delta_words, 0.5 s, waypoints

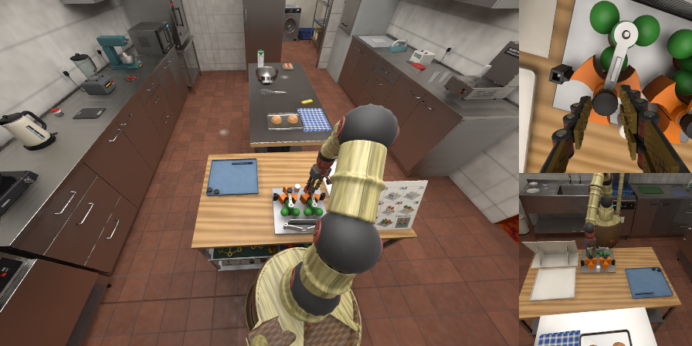R 307 828 553, 0 100 0, -94 0 -34, 37. Base. Camera 1792, 0 78 63, 100 0 0

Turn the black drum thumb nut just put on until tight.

R right 0 ccw 65 B500500500
